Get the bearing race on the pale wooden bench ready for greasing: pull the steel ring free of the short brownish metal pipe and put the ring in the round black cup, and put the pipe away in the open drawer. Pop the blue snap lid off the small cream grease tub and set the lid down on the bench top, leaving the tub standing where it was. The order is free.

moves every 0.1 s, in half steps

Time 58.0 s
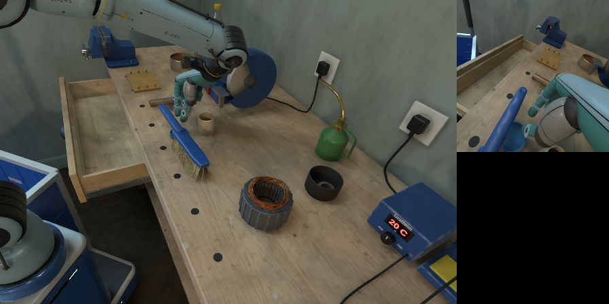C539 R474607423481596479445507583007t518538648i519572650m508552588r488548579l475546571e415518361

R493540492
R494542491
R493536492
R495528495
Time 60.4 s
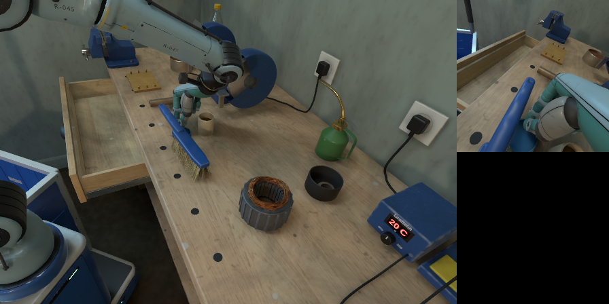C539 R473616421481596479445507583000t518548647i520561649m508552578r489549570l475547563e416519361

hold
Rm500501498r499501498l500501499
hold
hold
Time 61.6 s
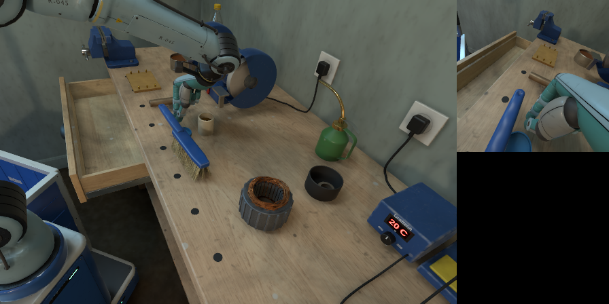C539 R471611427479596481454507588000t518549647i520561649m508553577r488551568l474549562e414518361

R492496537502520500500l500501499
R494498521502512500500r500500498
Rt501502500i501496499m500501499r500500498l500500499
Rm500500501r500499501l501499501
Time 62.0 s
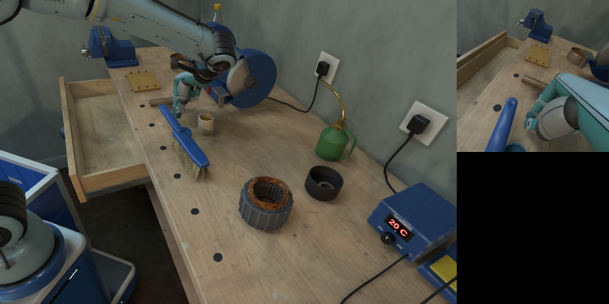C539 R470611431477596483460507591000t518548648i520562650m508554575r488551567l474550561e412518361

Rt500502499m500499503r500499503l501499503
Rm500499504r500499504
R503498496500498500500t500499500i499500500m500499504
R504496491500494500500t500482502i498518503m500500505r500500502l501499504
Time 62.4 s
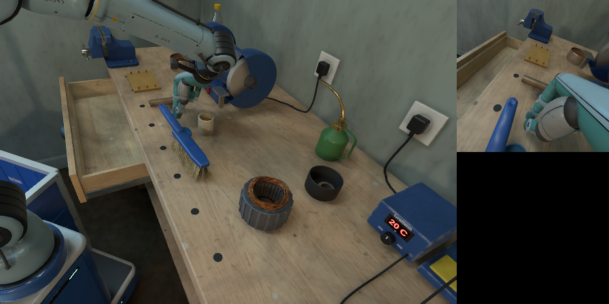C539 R470611431477596483460506591000t518546648i520563650m508552580r488550571l474548564e412518361

R507494487502490502500t500464501i498535502m500500507r500501504l500499504
R508494483502486502500t500462499i499537499m500500507r500498507l500500504
R508494483502486502500t500476498i499529496m500500503r500497505l500500503
R506492483502486502500i500514498m500500502r500498504
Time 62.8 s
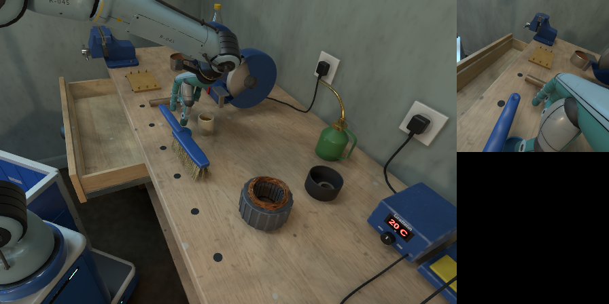C539 R471610429477596483454505589051t518508648i518601650m508552587r488548577l474548569e414518361

R506494483502486502500t500498500i500505499
R508494481502486502500l500499501
R508498481501486504500
R508500481499486504500l501499501
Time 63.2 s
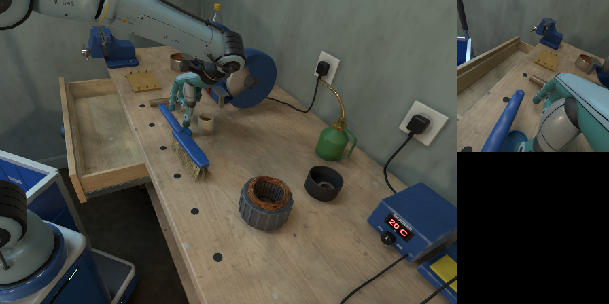C539 R472609426477596482447504585056t518506648i518606649m508552588r488547579l474547570e416519361

R508502483499484504500
R508502483499484504500
R508504483499484504500
R508506483497486504500
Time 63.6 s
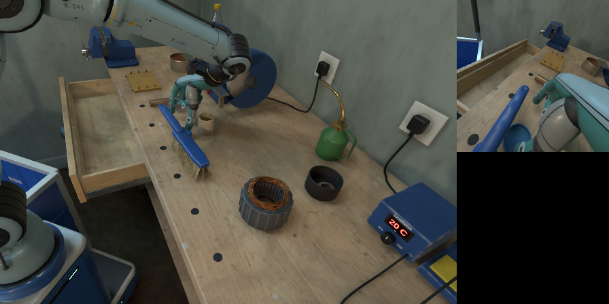C539 R474610422477595480439502580056t518506648i518606649m508552588r488547579l475546571e419520362

R506508483497486504500
R506506483497484504500
R506506483499484504500
R508506483499484504500
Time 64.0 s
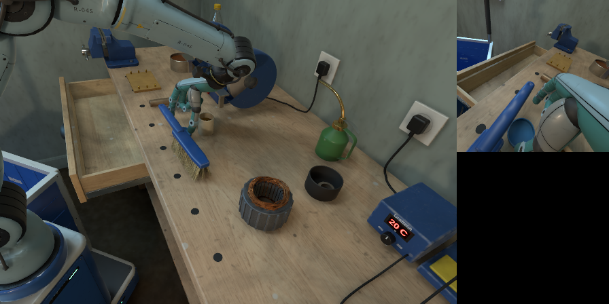C539 R475611420477595477434502575056t518506648i518606649m508552588r488547579l475546571e421521364

R507506487499488504500
R504504491
hold
hold
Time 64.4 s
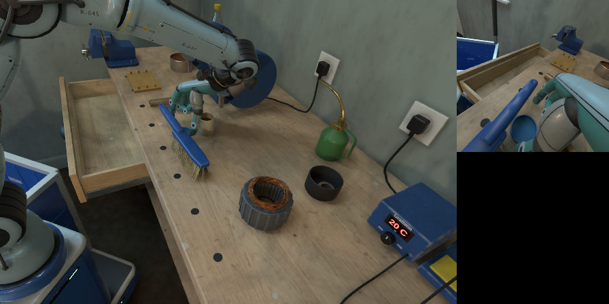C539 R475611418477594475430501571056t518506648i518606649m508552588r488547579l475546571e423522364

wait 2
R498506500
R496512499
R496518497502500502500
R496520497
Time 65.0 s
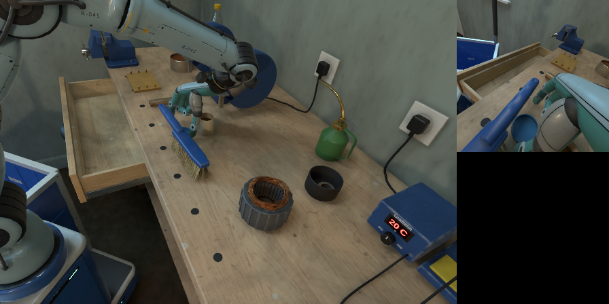C539 R475613418476594476430501571056t518506648i518606649m508552588r488547579l475546571e424522364

R497520495
R496520497502502502500
R496514497
hold
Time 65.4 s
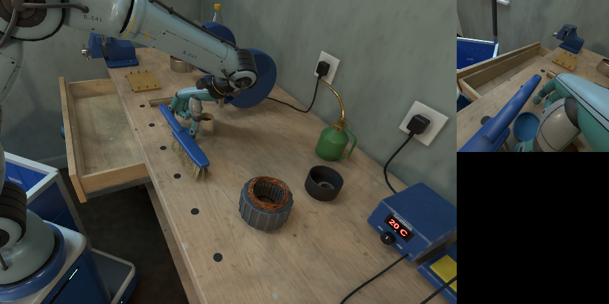C539 R474616417475594476430499572056t518506648i518606649m508552588r488547579l475546571e424523365

hold
Rt500501500i500498500
Rt500505500i500495500
Ri500495500
Ri500495500
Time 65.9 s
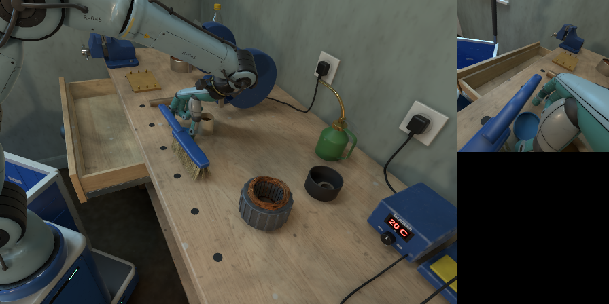C539 R474616417475594476430499572050t518509648i518601649m508552588r488547579l475546571e424523364

Rt500504500i500495500
Rt500504500i500495500
Rt500505500i500495500
Rt500505500i500495500
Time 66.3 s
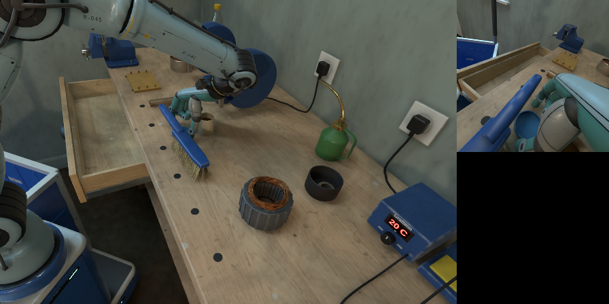C539 R474616417475594476430499572044t518512648i518595649m508552588r488547579l475546571e424523364

Rt500505500i500495500
Rt500505500i500495500
Rt499505500i499495500
Rt499505500i500495500
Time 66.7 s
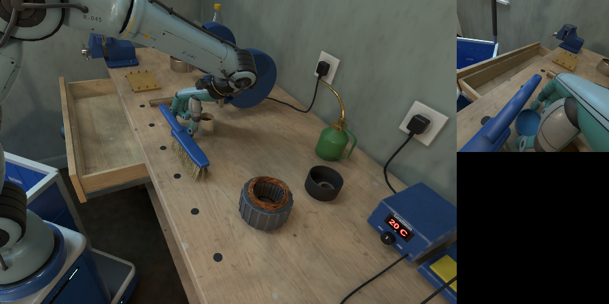C539 R474616417475594476430499572036t519517648i518588649m508552588r488547579l475546571e424523364

Rt499505500i500495500
Rt499501500i500499500
Rt500505499i501495499m500500499r500501498l500500499
Rt500509499i501491498m500500496r500500496l500500497
Rt500512499i501490498l501500497
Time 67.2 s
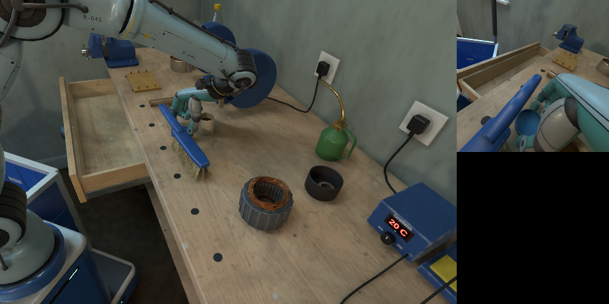C539 R474616417475594476430499572034t519518648i518586649m508552586r488548577l475546569e424523364

Rm500500496r500500496l501501497
Rt500513499i501490499m500500496r500500496l501501497
Rt500512499m500500496l500501497
Ri501489498m500500496r500500497l500500497
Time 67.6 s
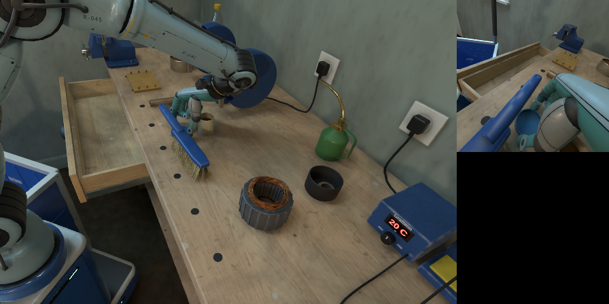C539 R474616417475594476430499572033t519519648i518586649m508552582r489547573l475547565e424523364

Rm500500496r500501497l500501497
hold
R500496500m500501497r499501497l500501498
R502488502
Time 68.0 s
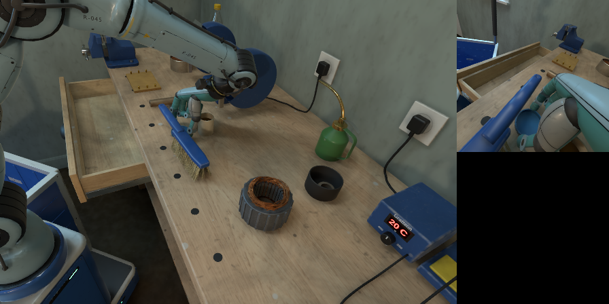C539 R474616417475594476430499572033t518518648i518586649m508552576r488548569l475549562e424523364

R503480507
R502474509t501512498i501490498m500501499r500502499l500501499
R499476514502504498500
R493480525503514496500
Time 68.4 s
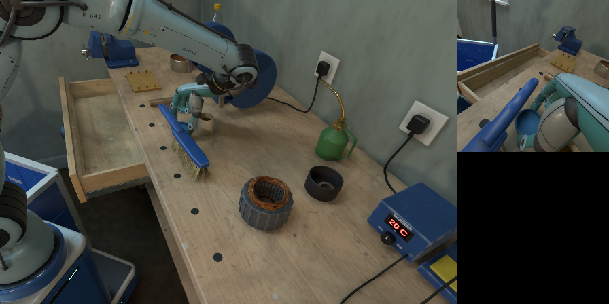C539 R475613418475594476431499572034t518519648i518586649m508554575r488550567l474549561e424522364

R488484536506526493500t501511499i501489498r500502499
R483488543506532491500
R482492547508536491500
R481496551508536491500
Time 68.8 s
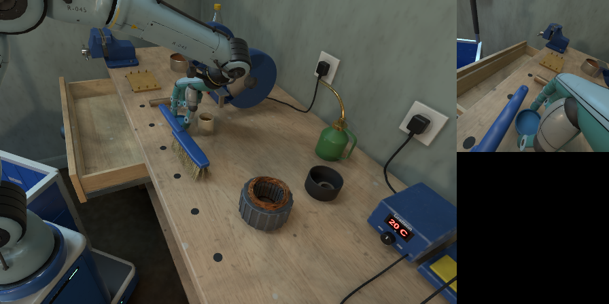C539 R473611424475595482440500580034t518519648i518586649m508554575r488552566l474550560e419520362

R481500551506534491500
R481504553506532493500
R483508550504530493500
R485510544504528493500
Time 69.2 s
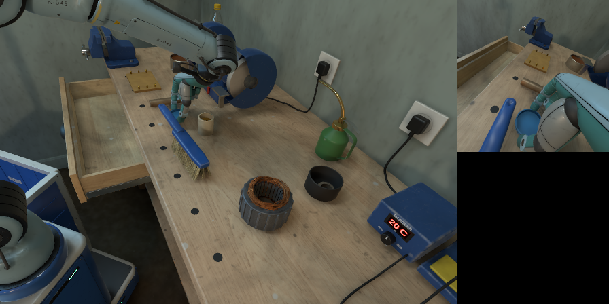C539 R469611434477597490458499591034t518519648i518586649m508554575r488552566l474550560e413518361

R489512534503522495500
R492516521
R496520511
R499522504
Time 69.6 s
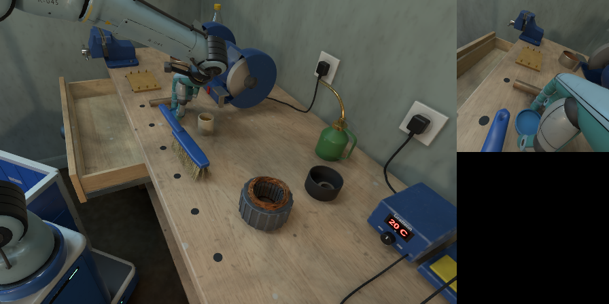C539 R468614438478597493467499594034t518519648i518586649m508554575r488552566l474550560e410518360

R500520500
hold
hold
hold
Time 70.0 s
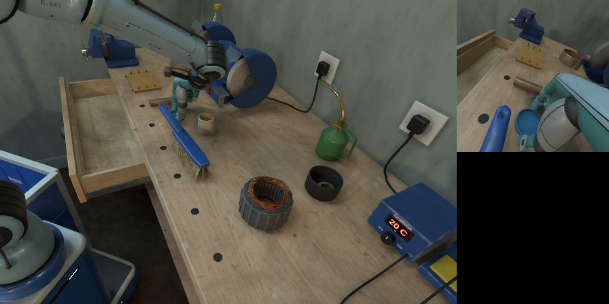C539 R468616438478597493467499594034t518519648i518586649m508554575r488552566l474550560e411518361

hold
Rt501506499i501495499
Rt499500500i500499500
Rt500499500i500501500
hold
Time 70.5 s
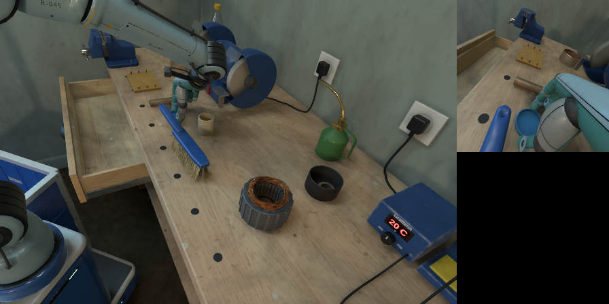C539 R468616438478597493467499594037t518517648i518588649m508554575r488552566l474550560e411518361

Rt500499500i500501500
Rt500499500i500501500
Rt500495500i500505500m500500501r500500501
Rt500495500i500509500m500499506r500499502l500499502
Rt500497500i500507500m500499507r500497507l501497506
Rt500501500m500500507r500498504l500498504
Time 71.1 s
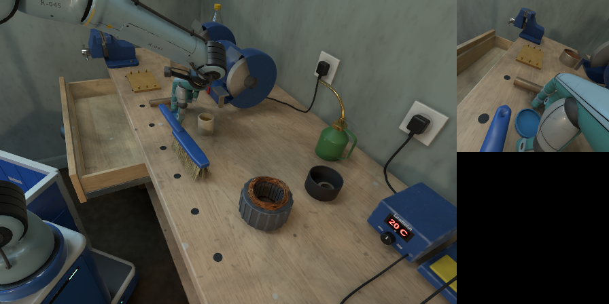C539 R468616438478597493467499594045t518512648i518596649m508553580r488550570l474548563e411518361

R500488500t500499500i500502500m500500506r500498507l501499506
R500470500t499496500i500505500m500499506r500499506
R499452504i500505500l501499505
R496442507t500498500l500500502
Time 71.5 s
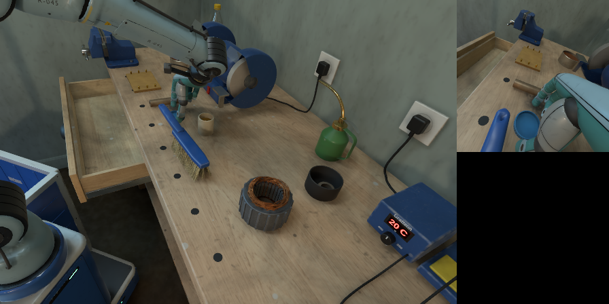C539 R468614438478597493467499594049t518510648i518600649m508552587r489548577l475547569e410518360

R491448523501498494500r500500501l500500501
R481458541505494487500
R471472559506490481500
R466480575509488477500
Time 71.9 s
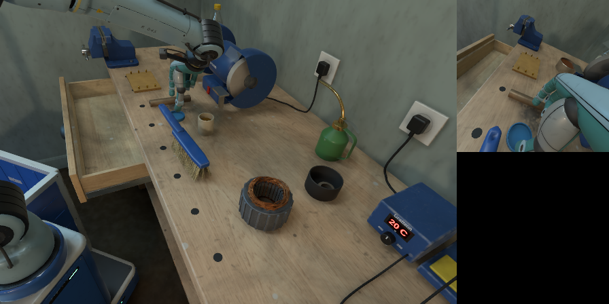C539 R466606444484599495465499594050t518509648i518602649m508552588r489548578l475547570e406516360

R462484582509488475500
R462488584509488475500
R467490571508490479500
R480494545
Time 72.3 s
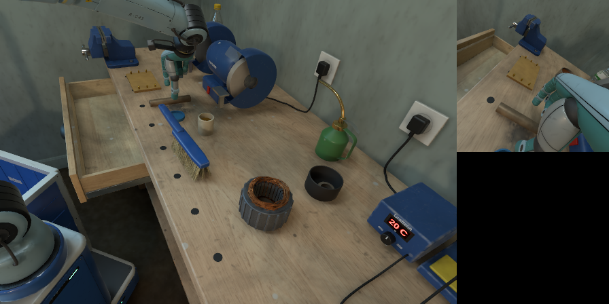C539 R461604455496600498459500591050t518509648i518602649m508552588r489548578l475547570e402516361

R492496521506498493500
hold
hold
hold
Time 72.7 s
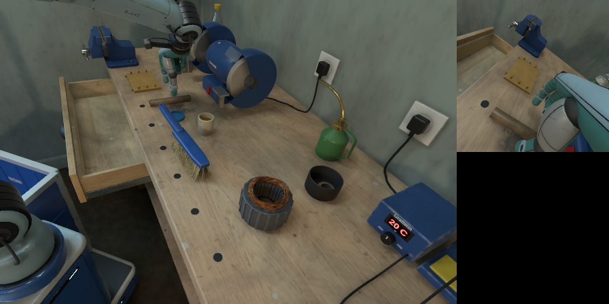C539 R460603460500600500457500590050t518509648i518602649m508552588r489548578l475547570e401515361

R500500500500500500500
Rt500498500i501504500m499500505
Rt500491501i504511501m498506527
Rt500483500i507514501m498525549
Rt500482499i505516499m501563551
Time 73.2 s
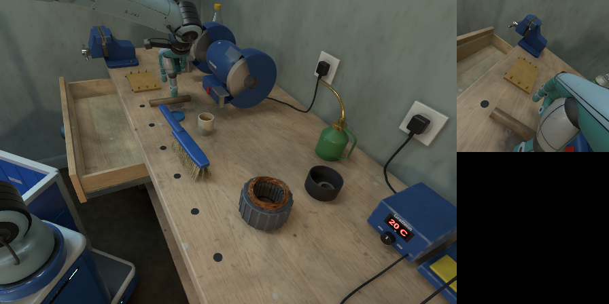C539 R459603460500600500457500590070t518499649i523614650m506558619r489548578l475547570e401515361

Rt500488498i505509499m502559530
Ri504505499m501542508
Rm501518500
hold
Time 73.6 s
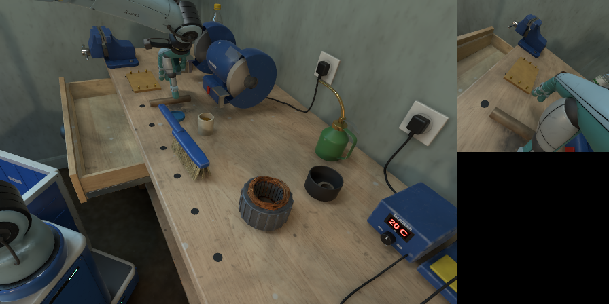C539 R459603460500600500457500590115t518487647i528624649m508622650r489548578l475547570e401515361

hold
R500506500t500507501i500498500m500498499
R500514500t500510501i500494501m500494500
R500522500t500512501i500492501m500491500
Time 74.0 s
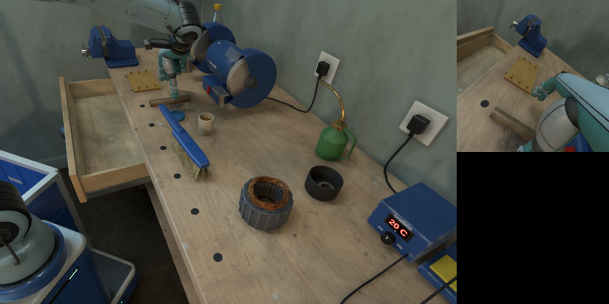C539 R460603460500600500457500590113t518492648i528622649m508623649r489548578l475547570e401516361

R498524500t500510500i500491500m500490500
R498524500t500510500i500490500m500489500
R498522500t500510500i500490500m500490500
R500522500t500511500i500490500m500490500
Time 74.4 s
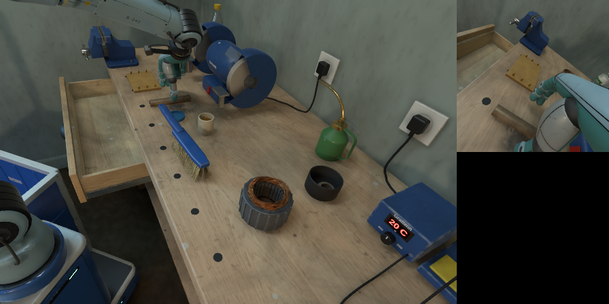C539 R459608460500600500457500590083t518507648i528607650m508608649r489548578l475547570e402516362

R500522500t500511500i500490500m500490500
R500522500t500510500i500490500m500489500
R500524500t500509500i500490500m500489500
R500524500t500508500i500490500m500489500
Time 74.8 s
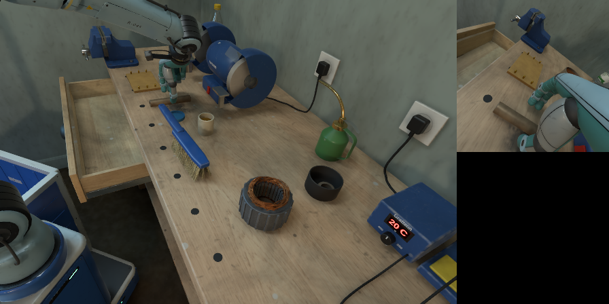C539 R459611460500600500457500590056t518520648i528594650m508594649r489548578l475547570e403517363

R500524500t500498500i500499500m500499500
R500524500t501508499i500494499m500495499r500500499l500500499
R500522500t500500499i500497500m500498500r499500500l500500501
R500516500t500503500i500495500m500495500
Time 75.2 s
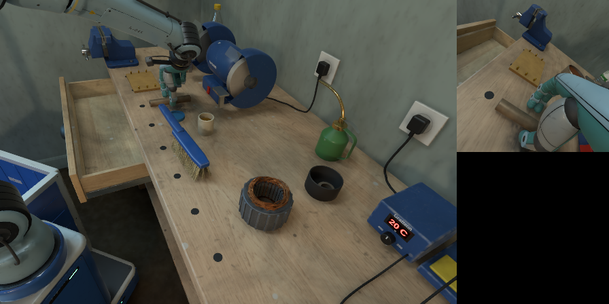C539 R459615460500600500457500590044t518526648i528587649m508587649r488548578l474547570e404517364

Rt500508499i500496499m500496499l501500500
Rt502524494i499489497m500489496r500500497l501500497
Rt500499500i500498500m500498500r501500500l501500500
Rt499492502i501499501m500499502l500500501
